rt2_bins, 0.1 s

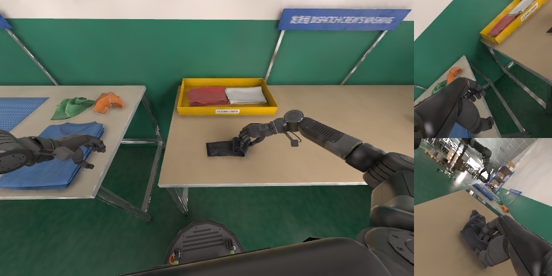R 459 -251 28, 5 37 -93, 14 92 37, 22, tips 15 28 125, 21 64 126, 4 65 125, -13 62 122, -28 65 110. L 402 342 133, 0 0 -100, -98 21 0, 50, tips 15 -14 124, 21 -79 125, 4 -79 125, -13 -80 122, -27 -82 110. Base. Head -8 48. Camera 95 -11 560, 62 -9 -78, -14 -99 1

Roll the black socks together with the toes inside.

0 128 128 128 128 128 128 248 128 129 128 128 127 128 128 127 128 128 127 128 128 126 128 128 128 128 128 128 128 122 128 128 128 128 128 128 128 128 128 128 128 128 128 128 128 128 128 128 128 128
